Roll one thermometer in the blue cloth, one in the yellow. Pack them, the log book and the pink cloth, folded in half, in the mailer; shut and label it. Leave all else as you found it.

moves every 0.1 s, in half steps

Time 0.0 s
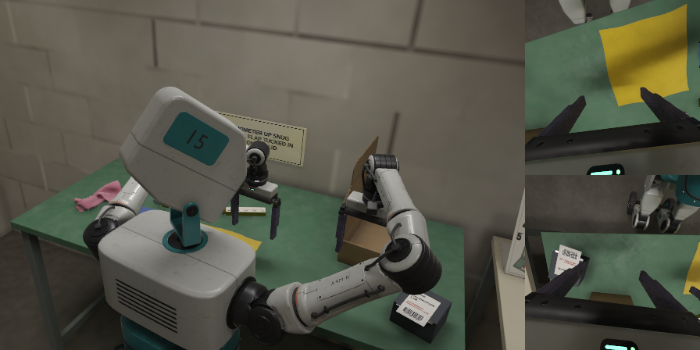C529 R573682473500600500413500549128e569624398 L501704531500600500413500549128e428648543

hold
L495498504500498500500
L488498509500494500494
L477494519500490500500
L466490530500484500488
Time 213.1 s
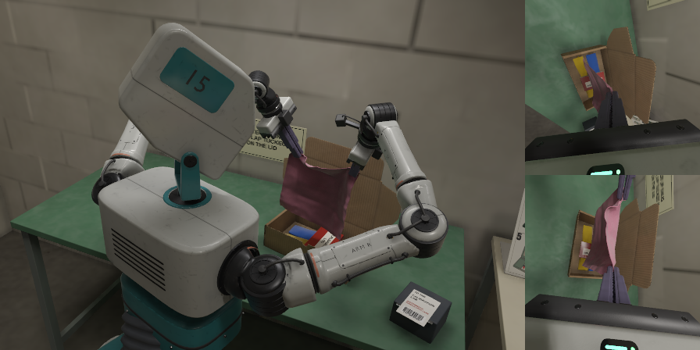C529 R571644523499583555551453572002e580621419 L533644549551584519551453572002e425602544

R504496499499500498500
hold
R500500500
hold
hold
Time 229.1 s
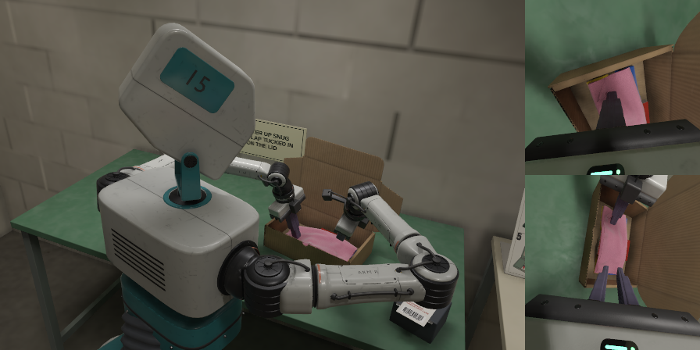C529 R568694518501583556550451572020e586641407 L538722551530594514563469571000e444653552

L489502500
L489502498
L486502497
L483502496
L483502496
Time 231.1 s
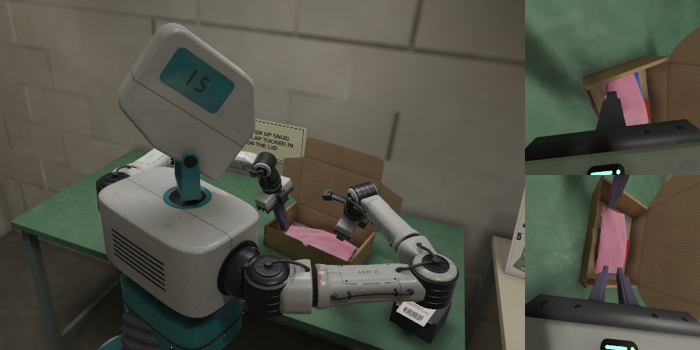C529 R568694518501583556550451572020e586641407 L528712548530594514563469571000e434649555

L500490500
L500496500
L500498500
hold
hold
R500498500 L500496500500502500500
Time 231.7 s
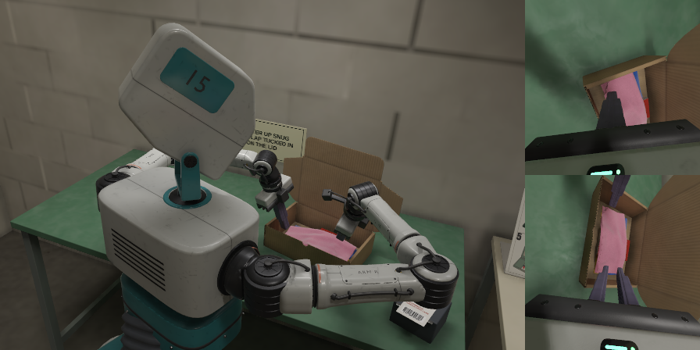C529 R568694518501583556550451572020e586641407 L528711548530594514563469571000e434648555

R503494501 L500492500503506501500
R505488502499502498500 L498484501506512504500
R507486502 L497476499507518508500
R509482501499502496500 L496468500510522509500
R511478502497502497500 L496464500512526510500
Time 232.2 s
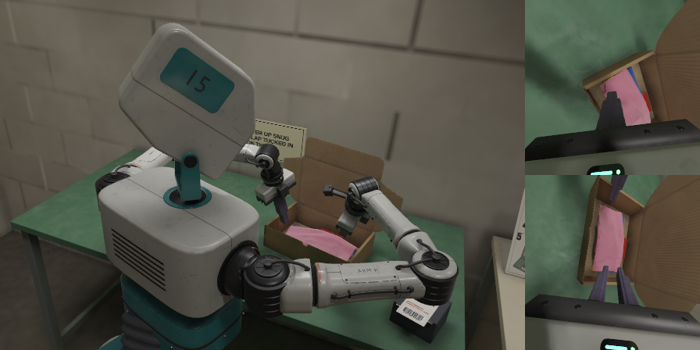C529 R570690518504584555550451572020e585639408 L527705548527595516575469558000e435644555

R512474504497502497500 L496460500512530510500
R513474501497502497500 L498460501512530510500
R513476501499502496500 L496462501514530510500e509464495
R512478504499502496500 L497464503515532511506e511470494
R512480504497502497500 L496468506512532510500e507476495
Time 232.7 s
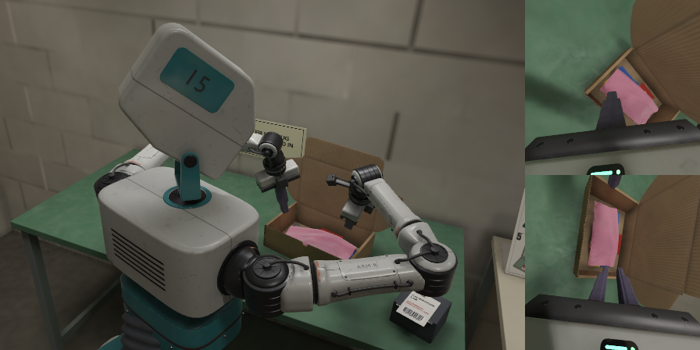C529 R573684519507585553550451572020e585636410 L526695549523595521590471532000e438636554

R514480503497504497503 L497472508511532511508
R514480503499504496500 L497474510512532510500
R514482503499502496504 L498476511512532508503
R514484503497502497500 L496478512512530508500
R514484503497502497500 L498478511512530508500
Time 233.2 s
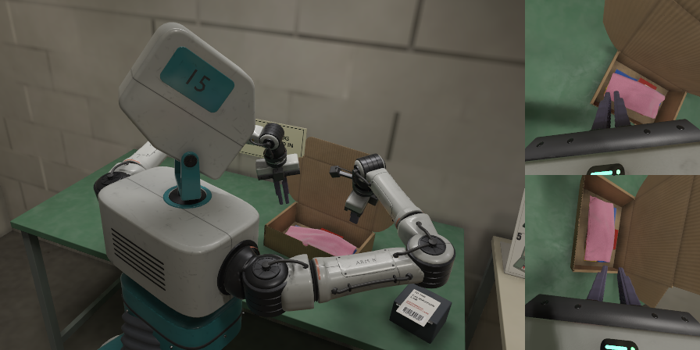C529 R577679520511586550550452572024e584633413 L525688551521595525598479497008e438631553

R512484504497502497500 L500476511512532508500
R514484503 L498476511512532508504
R512484504497502497500 L496476512512532508500
R514482503497502497503 L498476511512532510500
R514482503499502496500 L498476511512532510500
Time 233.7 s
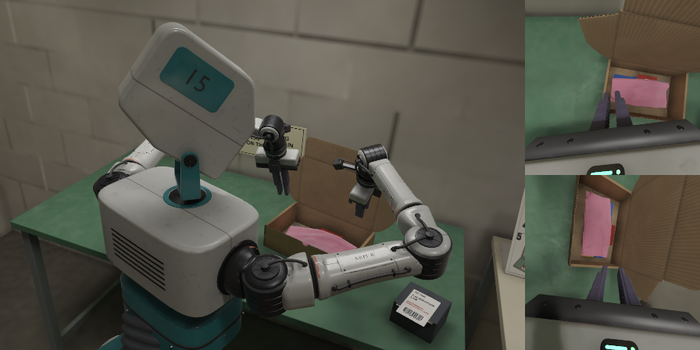C529 R581674521514587548550452572024e583630416 L525681555521593529593490466012e438628552

R514482503499502496505 L498478511512532508505
R512484504497502497500 L498476511512532508500
R512484504497502497500 L498476511512532508500
R514484503499502496500 L500478511512532508500
R514482503499502496500 L499478513512532510504
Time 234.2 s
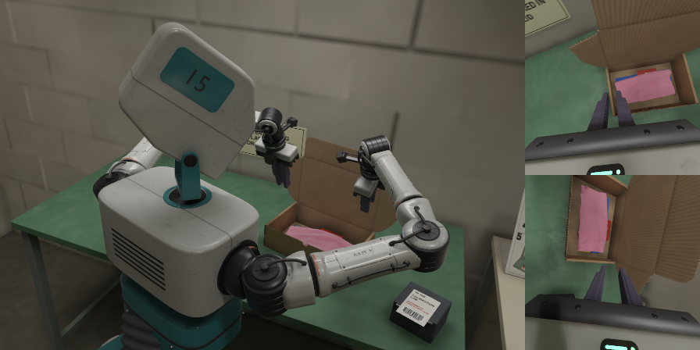C529 R585669522517587546550452572029e583628418 L524675558523592532578502438021e436625552

R514484503497502499500 L499478513511532511500
R515486505497502499503 L501482515511532511503
R513488506499502496500 L502482516511530511500
R513488506499502496504 L503484518511530511500
R515488507497502499500 L503484518511532511500
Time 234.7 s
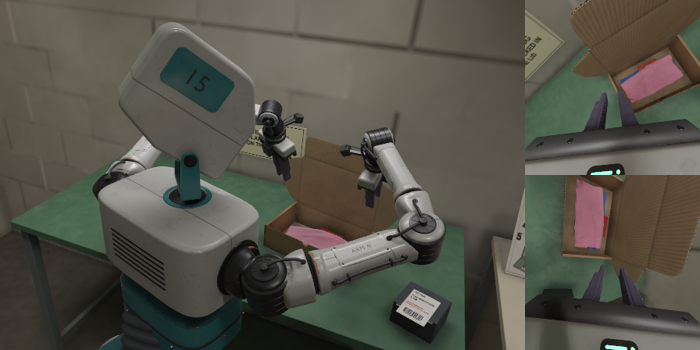C529 R588666523520588544550453572033e581626421 L524670562523591534558515420024e436622551

R514490508497502499500 L501486521511532511505
R512490508499502496500 L501486521509532512500
R514488508499502496500 L503484520509532512500
R515488507 L503484520511532511500
R513490506497502499504 L503484520511532511504
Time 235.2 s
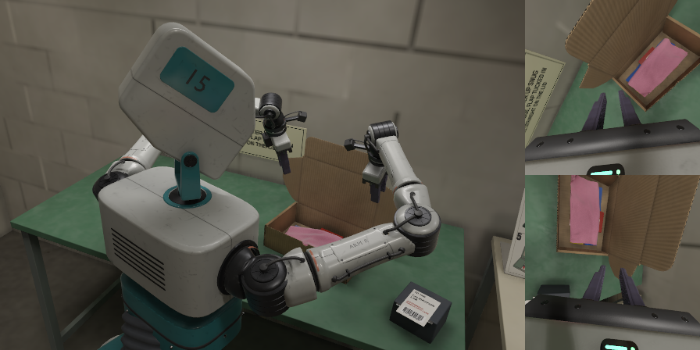C529 R592663525522588542550453573033e580624425 L525666567524590535529528409029e436621551

R513490506497502497500 L501486521511532511500
R514490508499502496505 L503486520511532511503
R514488508499502498500 L501484521511532511500
R515488507497502499506 L503484518511532511500
R514490508497500497500 L503486520511530511500
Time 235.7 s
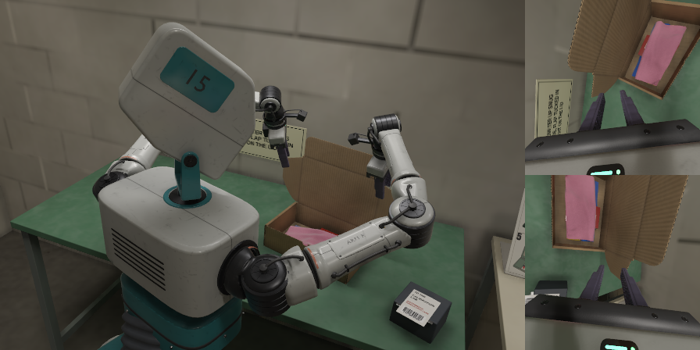C529 R596660527524589539551454573039e578622429 L526661573525590537494539408036e436619550

R514492510499500496500 L504488522511530511503
R517494511499502498500 L507490525509532512500
R518496514499502498500 L511494528509532514500
R520502520 L514500531511532513500
R522508524 L516506532511530511500
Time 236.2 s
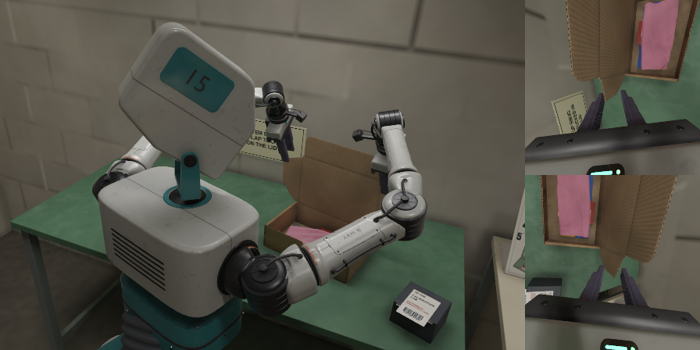C529 R601659531526589538551454573039e576621434 L528660581526589537462545419039e438619549

R522514524 L516514530508524510500
R517518523 L517520528505520509500
R516526520 L516524524504514505500
R513530517 L512530519503508503500
R509532514 L508534514
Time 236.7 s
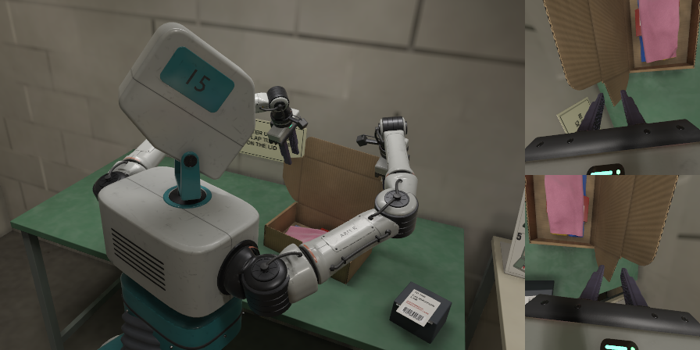C529 R605665537526589538551454573039e574624440 L532667587525589537449545427039e443622549

R506532511 L505534509
R505530507 L505528507
R504524505 L504524505
R503516503 L503516503
R501510504 L503510503
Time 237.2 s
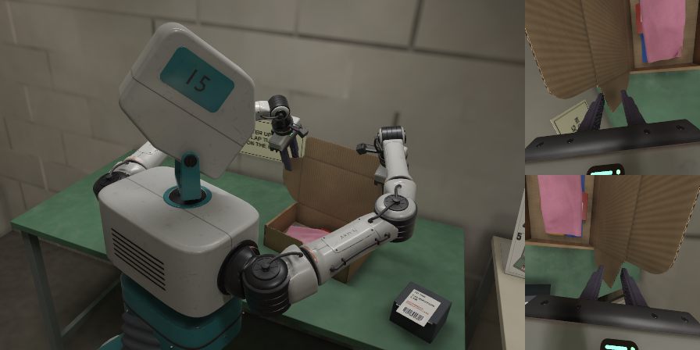C529 R607672538526589538551454573039e574628441 L533673589526589537449545427039e443626550

hold
R500502500 L500502500
hold
hold
R499500498496500501500 L497500499498500501500
R497500497495502504496 L497500497494500502496
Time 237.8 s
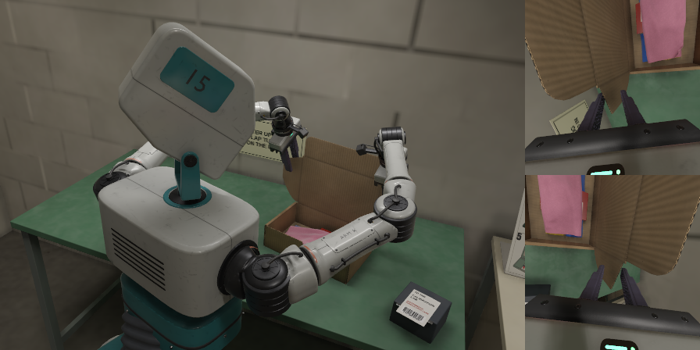C529 R607673538526589537551455573039e574628441 L533673589525589537449545427039e443626550

R495500493493502505500 L495502493491498505500
R494502489490502508493 L494502489488498509493
R491504486485504512500 L491502486485498510494
R488504485483504513493 L489504483483496511493
R487502483483504513500 L487506482483494511494
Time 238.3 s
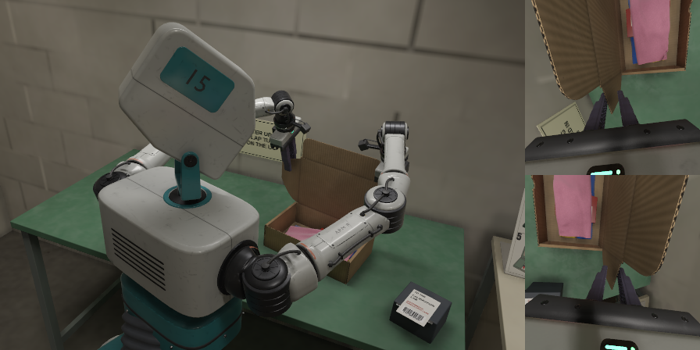C529 R604673535518595526556468576025e570627448 L531674586518595526448532421025e449626547

R488502481485508512493 L488504481484492508493
R487504483489512511500 L489504483487490505500
R488504485495514508495 L490504485491486504495
R489504487500516506500 L490504485494482500500
R489504487501520504500 L492504486497480497497
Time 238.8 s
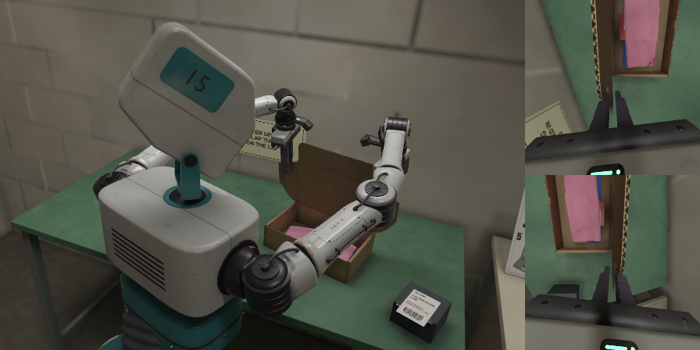C529 R601674531512598518566479572013e567626451 L528675582511598517455520413013e451626546

R489504487503524503500 L492502486500478494500
R489502489505524502497 L495502487500476494500
R493502492506524504500 L496502489498476494500
R493502494504524505500 L498502488498476494500
R492504495504524505500 L498502490496476495500
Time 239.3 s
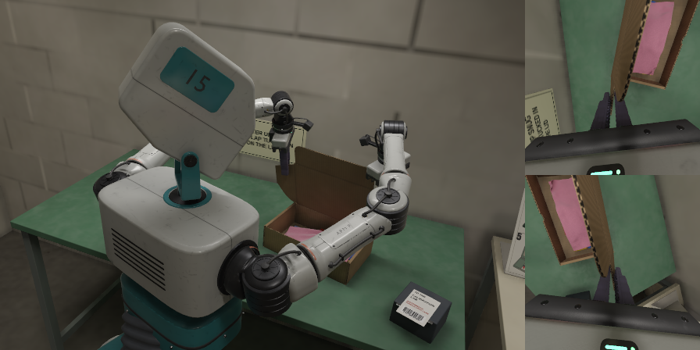C529 R599675529513597519582479553010e571626445 L527676578513597519478522405011e447626548

R490504495504524505497 L498502490496476495500
R490502497502524506509 L500502489496476495500
R492502497502524506500 L501504491496476495500
R490502497502524506500 L501504491496476495500
R490502497503526507500 L502504489496476495500
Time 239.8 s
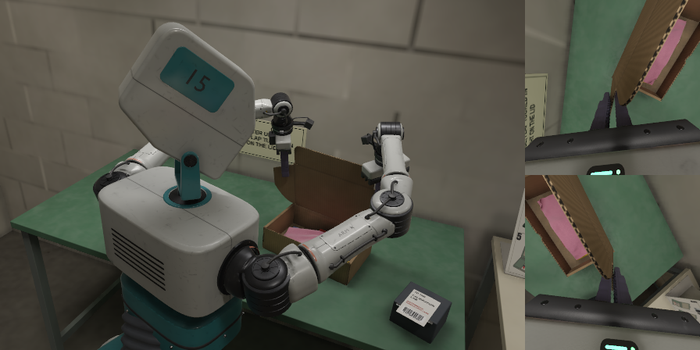C529 R597675527514597519593481533006e573627443 L526676576513597520502519402011e446626549

R489502500503526507500 L502502489494476496497
R489502500504524505500 L504502488494476496507
R487502500504524505500e500494496 L504502488496476495500
R487502500502524506500 L506502487496476495500e503494497
R488502502502522506500 L505502492496478495500
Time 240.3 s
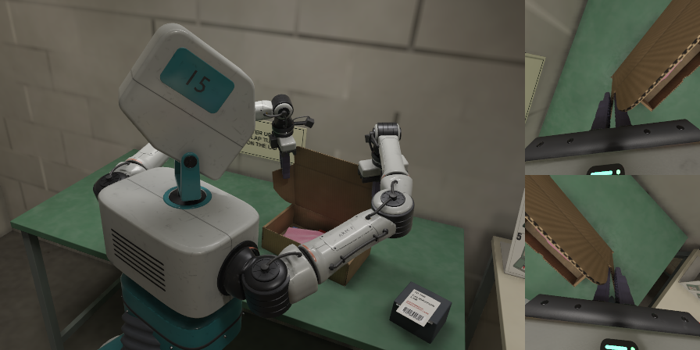C529 R595676527514597519598484509010e573626442 L527677574512597520525516405009e446625549

L506500493496486495500
R494502502501502504500 L505500496
R494500502501500502500
hold
hold
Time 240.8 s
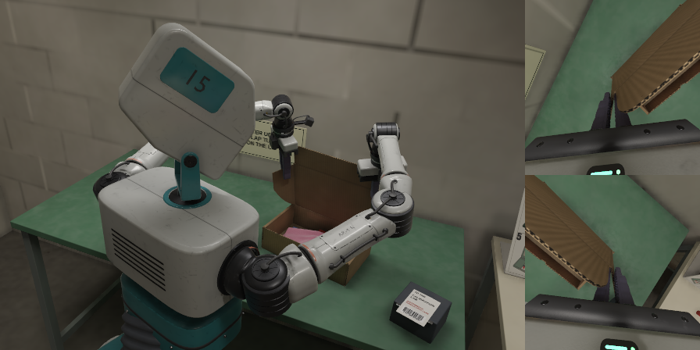C529 R594676527514597519599486502010e573626442 L527677573513597519532514406009e446625549

R500500500500500500500 L500500500500500500500
hold
hold
hold
hold
R497500499500500500497 L499500498500500500508
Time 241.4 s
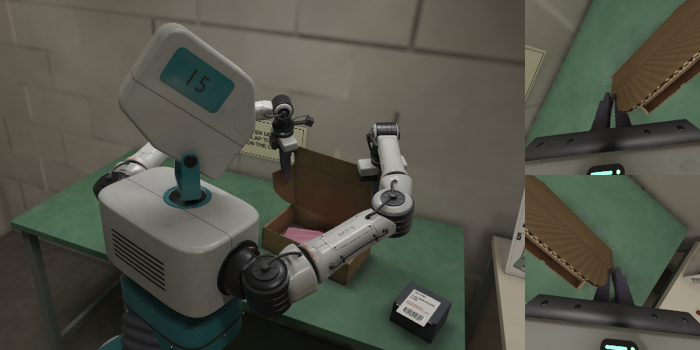C529 R594676527514597519599485502010e573626442 L527677573513597519531515406009e445625549

R497500497 L499500496498500501507
R494502496499498503507 L496498495498498501500
R493502494 L495498493
R493502492 L493498494497498499500
R495502493501500502507 L494498496497498499507
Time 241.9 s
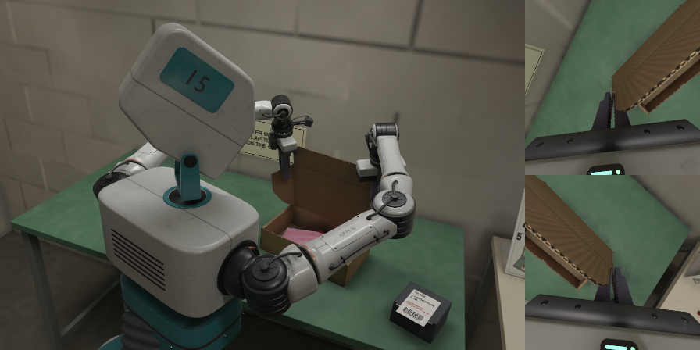C529 R593676526513597518599486503008e574626441 L526677572512597519532514406007e444625549

R498502494 L497496497
R498504494 L497496499499498498507
R499504496498500501500
L498496501500498500507
R503502497498500501507
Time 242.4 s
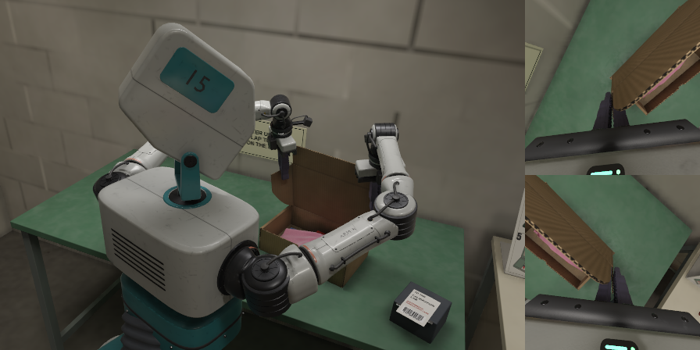C529 R592676526512597519599487503006e574626440 L525676571512598518532513406005e444625549

L498498501500498500507
R505502496500502500507
L499498503499498498507
R505502496500502500507
hold
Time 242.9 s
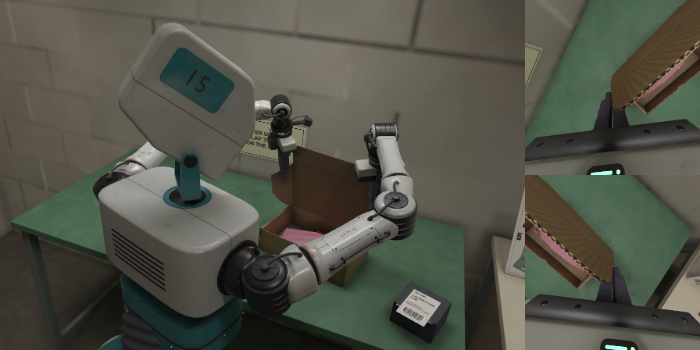C529 R592676526512598519599487504004e574626440 L526676571512598518532513406004e444625549

R507502495500502500507
L497498503502498499507
R507502495500504500500 L496498501502496499500
R505502496500508500500 L496498501499492498507
R505502496501512502500 L498498501499488498500
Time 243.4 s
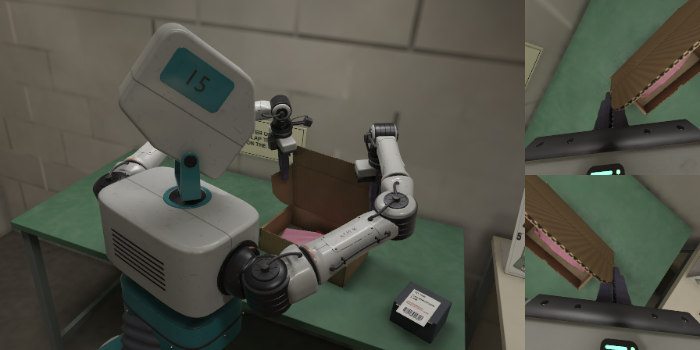C529 R591676526512597519599487503004e574626440 L526676571513598518533513407003e444625549

R503504497501514502507 L500498500499486496500
R501504497501518504500 L499498498499482496500
R499504498501524504500 L501498497498478494500
R499504498503526503500 L501498497498474494507
R499504498504526505507 L503498497498474494500
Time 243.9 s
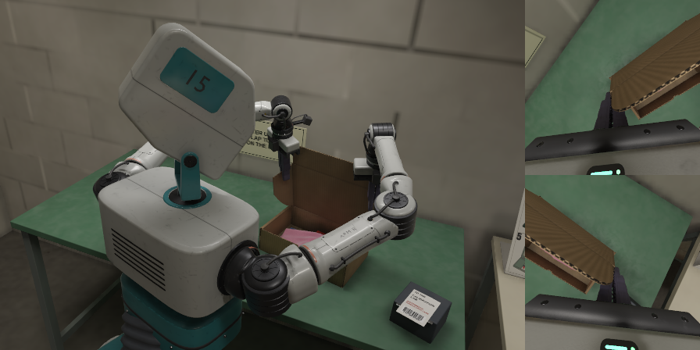C529 R590676526512597519598490486003e574626440 L526677570513598518549510413003e444625549

R497504499504524505500 L503498497496474495500
R497504499502524506500 L505498496496474495500
R497504499502526506507 L505498496498474494500
R496504500504526505500 L504498494498476494500
R496504500503526503500 L504498494498476494500
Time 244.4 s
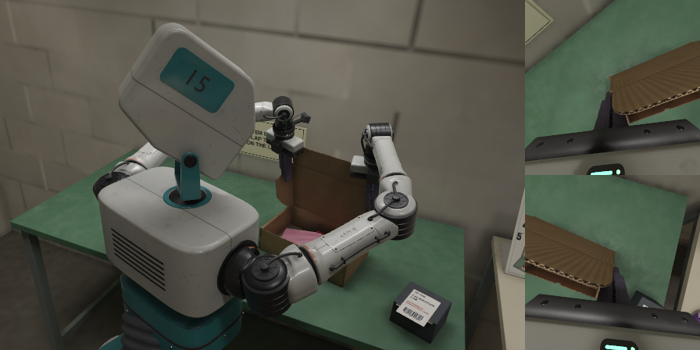C529 R588676526512597519593495464002e574626440 L527677568512598518567505426003e445625549

R496504501501524504500 L506498493498476494500
R494504502504524505500 L506500493498476494500
R494504500504524505500 L506500493498476494500
R494504500504522505500 L505500492500478494500
R492504501505522502500 L505500492500480494500
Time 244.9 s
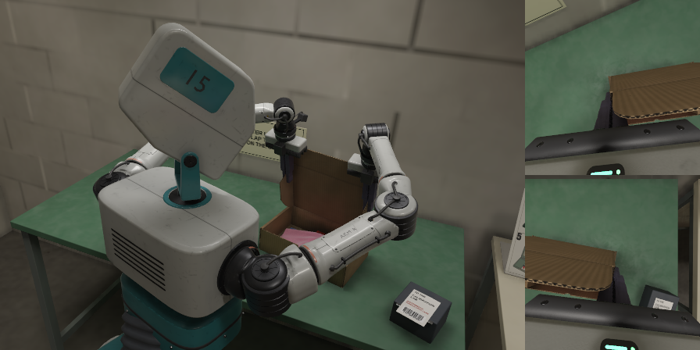C529 R587676526513597519584499446002e574626439 L528677567513597519581501442003e446625548

R492506501505520502500 L505500492500482494500
R494504500503514503500 L505500492500486496500
R494504502503508503500 L504500494499492496500
R496504501503506501500 L504500494499494498500
R496504501501504502500
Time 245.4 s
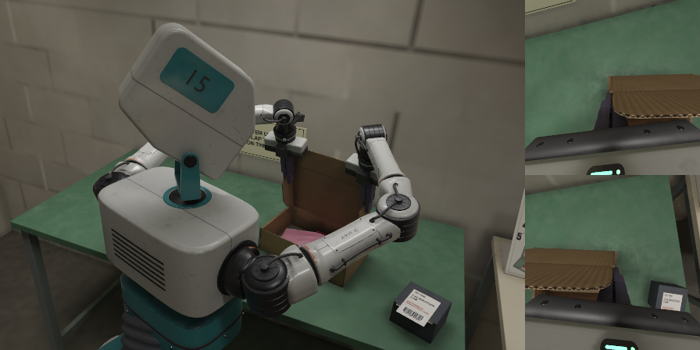C529 R586677526515597521576503435002e575626438 L529677566514597521589497454003e445625549

hold
hold
R496504500502498499500 L502500495501502497500
R495506498 L502502493503502497500
R494508496506500498500 L499502492505500496500
